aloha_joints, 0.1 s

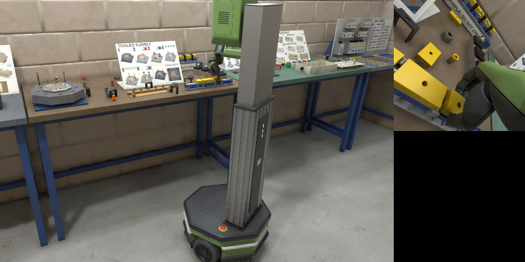R joints -20 40 119 -81 49, 346 -407 921, -17 -22 -96, 83 -56 -2, 34, tips 15 20 124, 24 68 125, 6 70 125, -10 43 56. Torso joints 838. Base. Camera -700 1451 1472, 49 -77 -41, -83 -55 3
[-0.355, 0.702, 2.070, -1.410, 0.859, 0.36, 0.015, 0.020, 0.124, 0.024, 0.068, 0.125, 0.006, 0.070, 0.125, -0.010, 0.043, 0.056, 0.838, 0.000, 0.000, 0.000]

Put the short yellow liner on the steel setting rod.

[-0.355, 0.698, 2.064, -1.404, 0.856, 0.21, 0.017, 0.049, 0.115, 0.022, 0.056, 0.121, 0.005, 0.055, 0.120, -0.010, 0.043, 0.056, 0.838, 0.000, 0.000, 0.000]
